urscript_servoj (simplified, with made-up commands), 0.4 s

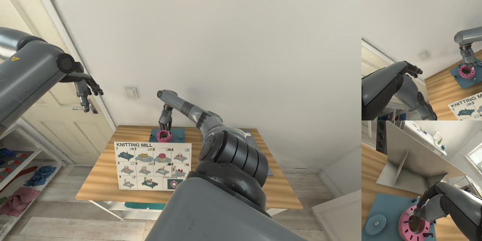R joints 22 56 -6 62 86 -99 -105, 482 -522 984, 1 -9 -100, -7 99 -9, 0, tips 24 38 124, 24 54 122, 6 44 75, -13 41 67. L joints 94 8 -53 64 68 -74 23, 603 -232 1331, 0 1 -100, -65 76 0, 96, tips 17 13 122, 29 -106 123, 6 -107 125, -18 -107 121. Torso joints 826. Base. Head -58 42. Camera 94 -71 1587, 39 -63 -67, -85 -53 0
right: servoj([0.3842, 0.9836, -0.1068, 1.0809, 1.5037, -1.7309, -1.8348])
right: rq_move(255)
right: set_thumb([0.024, 0.038, 0.124])
right: set_index([0.024, 0.054, 0.122])
right: set_middle([0.006, 0.044, 0.075])
right: set_ring([-0.013, 0.041, 0.067])
left: servoj([1.6483, 0.1353, -0.9180, 1.1125, 1.1805, -1.2975, 0.4010])
left: rq_move(0)
left: set_thumb([0.017, 0.013, 0.122])
left: set_index([0.029, -0.106, 0.123])
left: set_middle([0.006, -0.107, 0.125])
left: set_ring([-0.018, -0.107, 0.121])
set_torso([0.826])
set_base([0.000, 0.000, 0.0000])
set_head([-1.0131, 0.7346])

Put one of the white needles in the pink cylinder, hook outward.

right: servoj([0.3890, 0.9780, -0.1142, 1.0700, 1.4988, -1.7295, -1.8344])
right: set_thumb([0.025, 0.045, 0.122])
right: set_index([0.024, 0.049, 0.120])
right: set_ring([-0.013, 0.040, 0.066])
left: servoj([1.6476, 0.1366, -0.9180, 1.1158, 1.1798, -1.2981, 0.4026])
set_base([0.000, 0.000, 0.0001])
